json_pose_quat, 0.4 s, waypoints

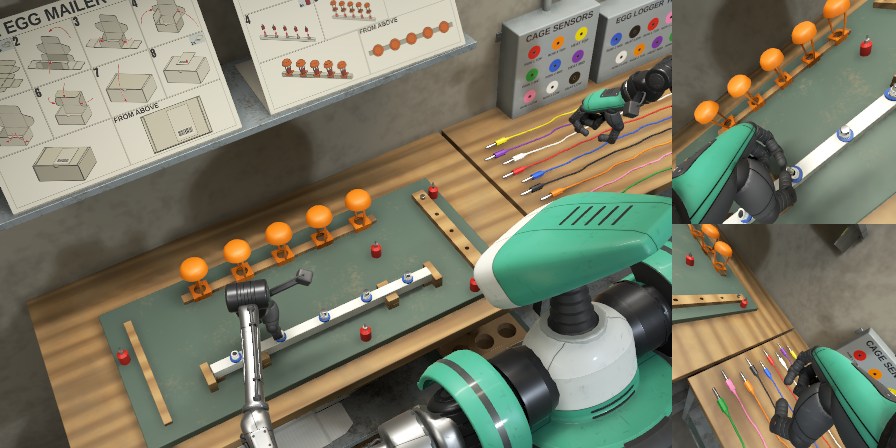R 496 -420 182, 1 1 -100, 93 38 1, 10, tips 17 30 106, 18 65 108, 6 44 74, -10 40 66, -21 39 60. L 517 347 75, -18 -9 -98, -96 21 16, 1, tips 18 -34 106, 19 -56 108, 6 -45 63, -10 -43 56, -22 -42 51. Base. Camera -400 635 1306, 63 -31 -71, -51 -86 -9
{"right": {"position": [0.496, -0.420, 0.182], "rotation": [0.001, 0.557, 0.830, 0.007], "gripper": 0.010, "thumb": [0.017, 0.030, 0.106], "index": [0.018, 0.065, 0.108], "middle": [0.006, 0.044, 0.074], "ring": [-0.010, 0.040, 0.066], "little": [-0.021, 0.039, 0.060]}, "left": {"position": [0.517, 0.347, 0.075], "rotation": [0.099, 0.627, -0.772, -0.021], "gripper": 0.001, "thumb": [0.018, -0.034, 0.106], "index": [0.019, -0.056, 0.108], "middle": [0.006, -0.045, 0.063], "ring": [-0.010, -0.043, 0.056], "little": [-0.022, -0.042, 0.051]}, "base": [0.000, 0.000, 0.000]}

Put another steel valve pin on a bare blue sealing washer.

{"right": {"index": [0.018, 0.064, 0.108], "ring": [-0.010, 0.040, 0.065]}, "left": {"position": [0.516, 0.348, 0.069], "rotation": [-0.022, 0.635, -0.772, -0.011], "thumb": [0.017, -0.037, 0.104], "index": [0.020, -0.050, 0.105], "middle": [0.006, -0.045, 0.062], "ring": [-0.011, -0.042, 0.056], "little": [-0.022, -0.042, 0.050]}}
